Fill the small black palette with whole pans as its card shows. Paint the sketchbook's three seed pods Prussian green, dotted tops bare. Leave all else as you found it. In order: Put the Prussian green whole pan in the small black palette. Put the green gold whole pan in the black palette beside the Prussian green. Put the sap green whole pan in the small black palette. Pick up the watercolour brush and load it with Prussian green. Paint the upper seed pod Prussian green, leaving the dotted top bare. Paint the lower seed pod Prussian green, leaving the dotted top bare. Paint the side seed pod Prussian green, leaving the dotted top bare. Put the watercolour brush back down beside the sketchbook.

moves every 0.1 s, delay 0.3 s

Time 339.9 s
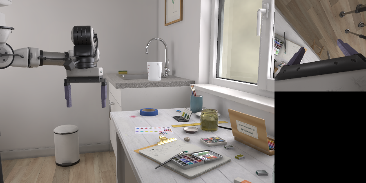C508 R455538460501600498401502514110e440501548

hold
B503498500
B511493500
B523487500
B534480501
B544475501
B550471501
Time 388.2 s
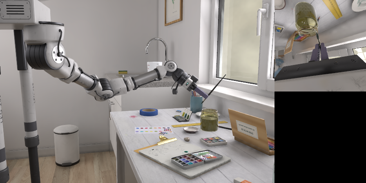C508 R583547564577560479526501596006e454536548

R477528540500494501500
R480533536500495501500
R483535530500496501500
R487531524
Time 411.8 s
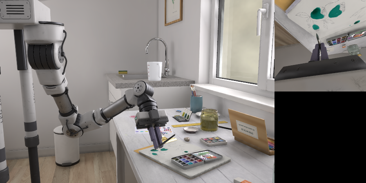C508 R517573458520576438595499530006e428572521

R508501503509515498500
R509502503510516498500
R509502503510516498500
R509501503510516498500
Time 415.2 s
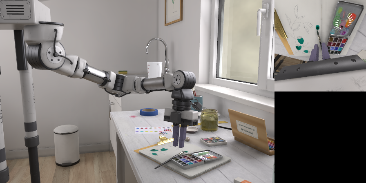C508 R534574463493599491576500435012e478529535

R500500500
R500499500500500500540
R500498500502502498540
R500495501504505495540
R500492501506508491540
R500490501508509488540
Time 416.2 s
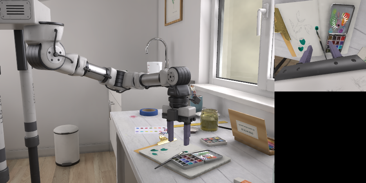C508 R534570463506600501568496427070e479521537

R500487501509511487500
R500487500509511487500
R500487500509510488500
R500487500508510488500
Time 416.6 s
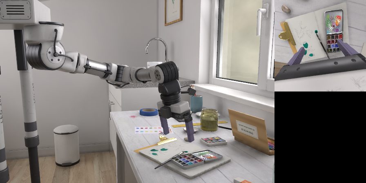C508 R534566464523597510556495417110e480517538

R500488500507509489500
R500490500507508490500
R500492499505506493500
R500495499503504496500
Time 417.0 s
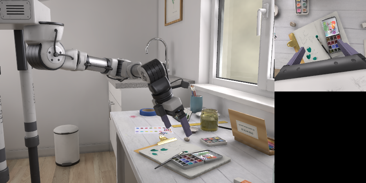C508 R534560464542589517542497409110e480510540

R500497500502502498500
hold
hold
hold
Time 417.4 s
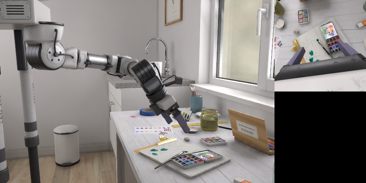C508 R534556464554582518533500406110e480506541

hold
hold
hold
hold
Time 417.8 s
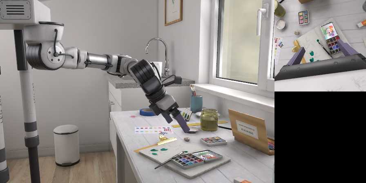C508 R534556464554582519533500405110e481506540

hold
hold
hold
hold
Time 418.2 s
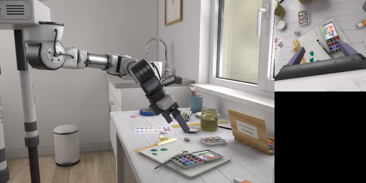C508 R534556464554582519533500405110e481506540

done
